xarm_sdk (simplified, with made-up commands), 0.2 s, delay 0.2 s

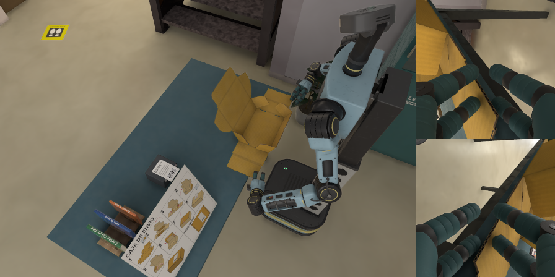R 241 -263 782, 20 86 -47, 11 46 88, 12, tips 18 -13 131, 19 15 131, -19 14 131, -19 -13 131. L 234 281 784, 25 -84 -47, -13 45 -88, 8, tips 19 11 131, 19 -14 131, -19 -13 131, -19 14 131. Base. Camera 108 932 2121, 29 -46 -84, -88 -48 -4
right.set_servo_cartesian([240.8, -262.8, 782.2, 117.9, 0.0, 166.6])
right.set_gripper_position(88)
right.move_thumb(18.4, -12.5, 131.1)
right.move_index(18.6, 15.2, 130.7)
right.move_middle(-18.6, 14.1, 130.9)
right.move_ring(-18.6, -13.5, 130.9)
left.set_servo_cartesian([233.5, 280.9, 783.5, -118.2, 0.3, -163.3])
left.set_gripper_position(64)
left.move_thumb(18.9, 10.8, 131.5)
left.move_index(18.6, -13.9, 131.3)
left.move_middle(-18.6, -13.1, 131.1)
left.move_ring(-18.6, 13.8, 131.3)
base.move(0.0, 0.0, 0.0)

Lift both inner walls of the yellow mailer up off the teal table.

right.set_servo_cartesian([240.8, -262.9, 782.3, 117.9, 0.0, 166.6])
right.set_gripper_position(0)
right.move_thumb(18.4, -4.5, 131.2)
right.move_index(18.6, 9.0, 130.7)
right.move_middle(-18.6, 12.9, 131.1)
right.move_ring(-18.6, -5.8, 131.0)
left.set_servo_cartesian([233.5, 280.9, 783.5, -118.3, 0.3, -163.3])
left.set_gripper_position(0)
left.move_thumb(18.9, 4.8, 131.5)
left.move_index(18.6, -6.1, 131.3)
left.move_middle(-18.6, -9.7, 131.2)
left.move_ring(-18.6, 6.1, 131.3)
